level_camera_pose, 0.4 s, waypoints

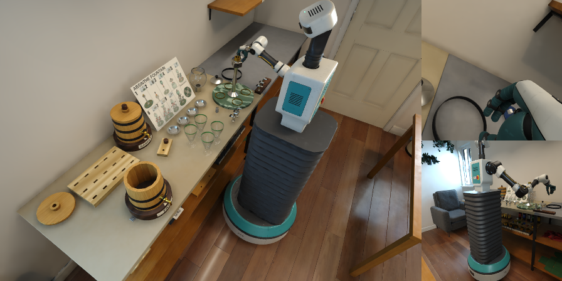R 247 883 1623, -12 98 15, -61 -19 77, 21, tips 15 29 125, 24 65 125, 6 65 125, -10 40 66, -22 39 60. Base. Camera 1857, 2 74 68, 100 -3 0
R562721656488598515439481577021t500500500i500500500m500500500r500500500l500500500 B500500500

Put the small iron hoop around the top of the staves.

R563760657486598515435480573021i500500501
